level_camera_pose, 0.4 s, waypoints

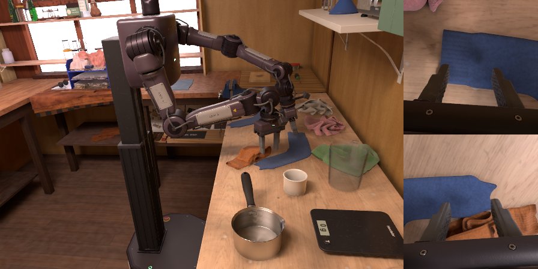R 223 551 1035, 1 100 0, -90 1 -43, 53. L 390 592 1280, 26 97 -3, -11 0 -99, 56. Base. Camera 1514, -3 42 91, 100 7 0
R556638509501600500410501457053 L597648570526597497489500401056 B500500500

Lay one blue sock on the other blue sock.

R556653512500600500410500457053 L599653570526597497488500401052
